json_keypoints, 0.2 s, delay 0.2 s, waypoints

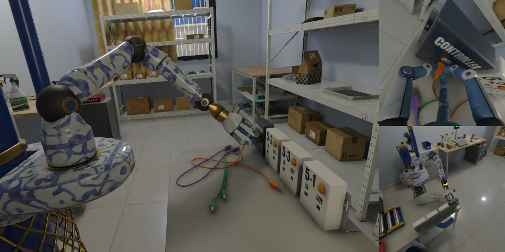R 682 194 854, 75 -14 -65, -3 -98 17, 13, tips 0 -19 145, 7 9 146, -7 10 143. Base. Camera 409 -656 1224, 2 95 -32, 100 -5 -8
{"arm": {"points": [592.3, 209.9, 932.7, 682.3, 209.7, 851.6, 681.3, 177.5, 857.2], "thumb": [0.0, -19.4, 145.5], "index": [6.9, 8.5, 145.9], "middle": [-7.2, 10.4, 143.4]}, "base": [0.0, 0.0, 0.000]}

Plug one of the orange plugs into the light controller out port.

{"arm": {"points": [592.2, 210.0, 932.3, 682.5, 220.9, 849.3, 680.8, 166.3, 858.7], "thumb": [0.0, -27.0, 145.9], "index": [21.1, 12.6, 146.2], "middle": [-21.7, 12.5, 145.7]}, "base": [0.0, -0.1, 0.000]}
